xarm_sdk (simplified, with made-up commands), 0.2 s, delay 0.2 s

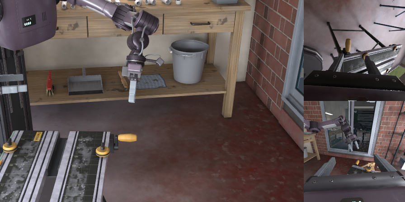R 400 -309 1044, 57 82 -7, 82 -56 14, 110. L 616 -10 928, 22 -46 -86, 50 -71 50, 60. Camera 1461 -1125 1667, -50 73 -47, 82 57 2
right.set_servo_cartesian([399.9, -308.7, 1043.8, 117.2, -81.2, 118.4])
right.set_gripper_position(850)
left.set_servo_cartesian([615.6, -9.9, 928.3, 149.9, 4.3, 33.0])
left.set_gripper_position(465)

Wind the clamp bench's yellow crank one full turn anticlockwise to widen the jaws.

right.set_servo_cartesian([399.8, -308.3, 1007.1, 117.2, -81.2, 118.4])
left.set_servo_cartesian([615.3, -9.7, 891.5, 149.9, 4.3, 33.0])
